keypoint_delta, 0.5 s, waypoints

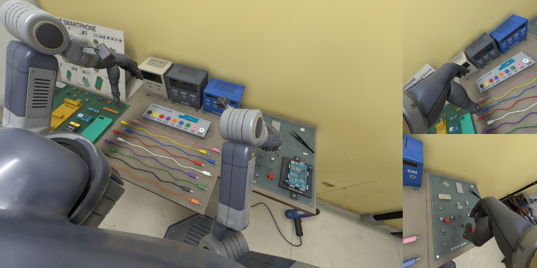R 176 453 260, 3 100 1, 87 -3 49, 8, tips 17 31 106, 18 63 108, 6 44 74, -10 40 66, -21 39 60. L -228 336 407, 0 100 0, -37 0 -93, 96, tips 15 12 123, 21 -106 124, 4 -106 125, -13 -107 122, -28 -104 102. Base. Camera 571, 0 83 56, 100 0 0

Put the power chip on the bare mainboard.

R468581500502499506497500495t500500500i500499499m500500500r500499500l499500499 L501500500499500500499500500 B500500500
